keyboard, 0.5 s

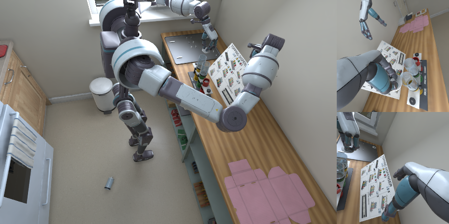R 576 783 927, 1 100 0, 34 0 94, 119, tips 21 -14 152, 30 130 154, 6 130 155. L 340 864 1157, 0 100 0, -77 0 64, 7, tips 21 -37 153, 31 -64 155, 6 -65 154. Base. Camera 2012, 6 83 56, 100 -7 0

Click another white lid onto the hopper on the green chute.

L> a7 f6 s93 q1 x7
